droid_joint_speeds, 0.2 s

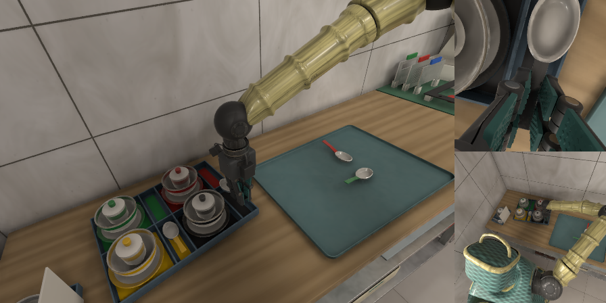R joints 112 35 54 112 99 62 72, 673 -102 69, 0 1 -100, -3 -100 -1, 12. Torso joints 674. Base. Camera 299 162 559, 68 -43 -59, -60 -79 -11

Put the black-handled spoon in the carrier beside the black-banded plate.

[-0.05, -0.02, -0.03, 0.00, -0.06, -0.05, 0.04, 1.00, 0.000, 0.000, 0.000, 0.00]
